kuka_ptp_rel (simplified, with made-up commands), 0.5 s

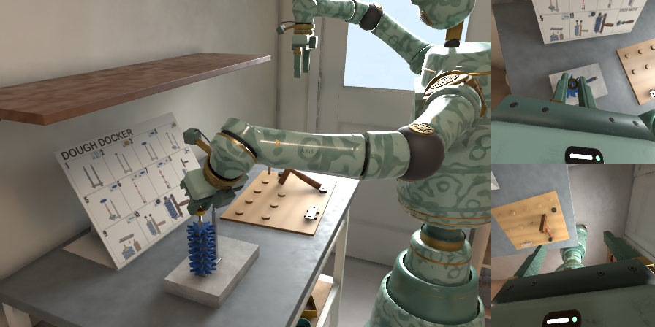R joints 134 23 -107 81 -95 116 -165, 495 -120 361, 0 0 -100, 0 -100 0, 110. L joints 66 78 -51 62 135 -83 150, 522 595 192, 55 -32 -77, -51 -86 -1, 19. Torso joints 341. Base. Camera 179 1216 552, 34 -87 -36, -93 -36 -1

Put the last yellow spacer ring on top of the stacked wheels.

L: PTP_REL {A1 -1.82, A2 -0.03, A3 -0.23, A4 -0.09, A5 0.28, A6 2.10, A7 -1.84}
L: GRIP(11.7)
